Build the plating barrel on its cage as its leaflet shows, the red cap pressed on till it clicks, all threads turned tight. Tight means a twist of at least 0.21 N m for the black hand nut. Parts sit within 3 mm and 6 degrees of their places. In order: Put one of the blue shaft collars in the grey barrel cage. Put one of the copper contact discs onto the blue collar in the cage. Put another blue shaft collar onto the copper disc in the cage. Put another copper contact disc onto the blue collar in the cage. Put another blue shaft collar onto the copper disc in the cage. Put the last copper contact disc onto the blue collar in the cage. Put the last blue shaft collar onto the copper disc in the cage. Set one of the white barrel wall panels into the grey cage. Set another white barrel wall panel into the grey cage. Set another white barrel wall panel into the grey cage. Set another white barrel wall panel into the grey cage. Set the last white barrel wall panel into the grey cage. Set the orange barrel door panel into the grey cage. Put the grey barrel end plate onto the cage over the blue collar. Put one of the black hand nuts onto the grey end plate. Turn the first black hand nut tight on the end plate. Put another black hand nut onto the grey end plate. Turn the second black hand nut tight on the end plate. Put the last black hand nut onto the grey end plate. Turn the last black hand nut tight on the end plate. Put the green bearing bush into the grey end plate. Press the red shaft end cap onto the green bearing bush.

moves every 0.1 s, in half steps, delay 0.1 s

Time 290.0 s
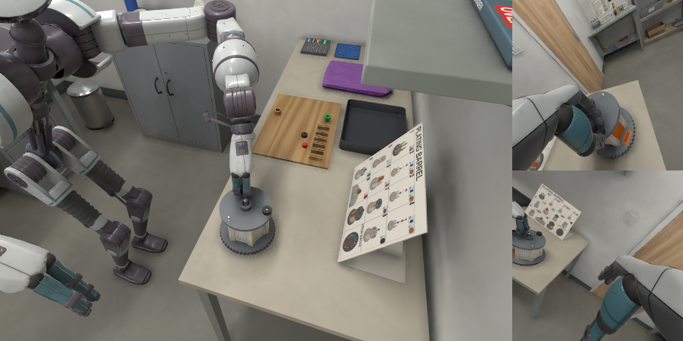C548 R413628297501600500597499475119t521486652i530630654m506630655e302647284 L487674394501600501495499600016t522460653i534423654m508424654e465608529

L503500497500568503500e499606459
L503500497500570503500e500594441
L501502496501570501500t501471488i498514495m500513494
L501502496501558501500t500486496i499506498m500506498
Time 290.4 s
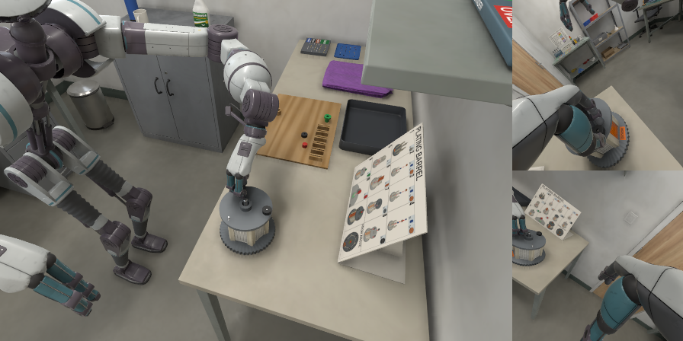C548 R413628297501600500597499475119t521486652i530630654m506630655e302647284 L488674394500600500545500589016t523460653i534423654m508424654e465626519

L501500496501542501500t500501500i499500500m500501500
L500496497501514501500i500499500m500499500
L500492497501484501500i500499500
L500484500500456500500t499499500i500499500m500499500
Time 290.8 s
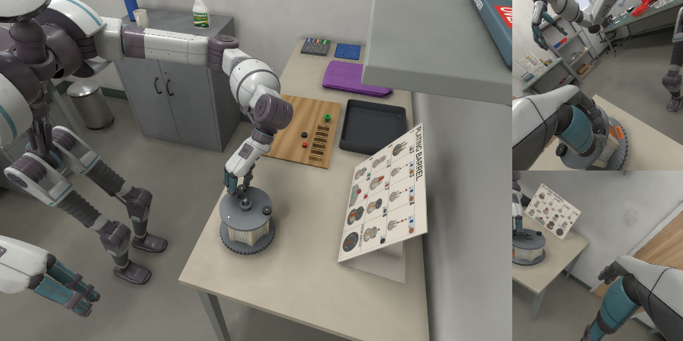C548 R413628297501600500597499475119t521486652i530630654m506630655e302647284 L488674394500600500563500578021t523463653i534421654m508422655e466627515

L499476501501434499500t499500500i500498500m500498500e493476561
L499476501500424500500t499505500i500495500m500494500e491468565
L497480500499424499500e491468559
L499488501499426499500e491472548
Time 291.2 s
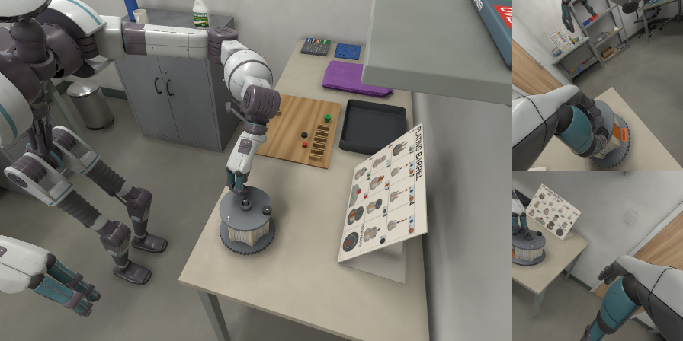C548 R413628297501600500597499475119t521486652i530630654m506630655e301647284 L488670394499600501519499598026t522465653i534418654m508419654e464621527

L499492501499428499500e493488532
L499494499499428499500e494500520
L497502500499426499500m501499500
L499498499499426499500
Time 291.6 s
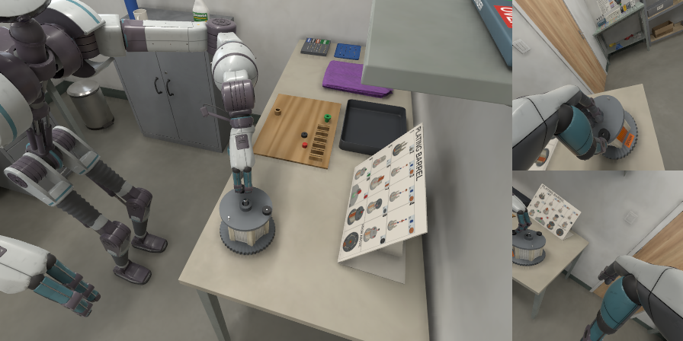C548 R413628297501600500597499475119t521486652i530630654m506630655e302647284 L488668394499600501465499594031t522468653i534416654m508416654e463619531

L497500500499422499500
L499500499501418499500e511500460
L499502499501412499500
L500500497503402497500
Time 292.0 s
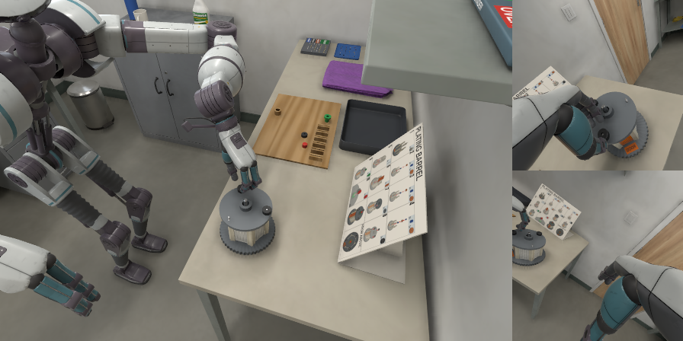C548 R413628297501600500597499475119t521486652i530630654m506630655e302646284 L487668394499600500419499558032t522468653i534416654m509416654e465621524

L500502497504398499500e517508401
L500500497504406499500
L497502497506422497500e512488412
L499512499506442497500e510470434
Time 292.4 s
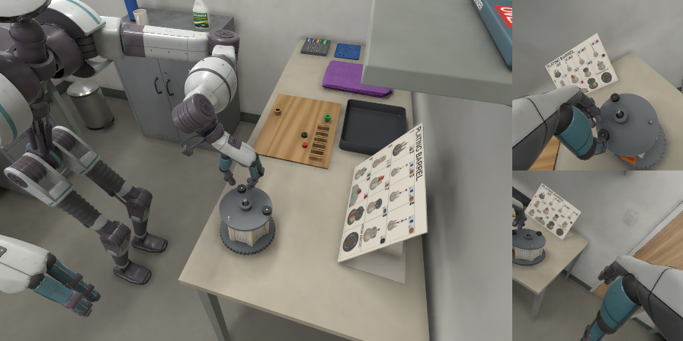C548 R413628297501600500597499475119t521486652i530630654m506630655e301646284 L487669394499600498400498492032t522468653i534416654m509416654e468622506

L500516500504464499500t500497500i499502500m500503500e507464456
L499528501503484500500t500493500i499505500m500506500e504470476
L500526500t500490500i500509500m500509500e504472490
L501516501t500495500i500509500m500505500e503480497
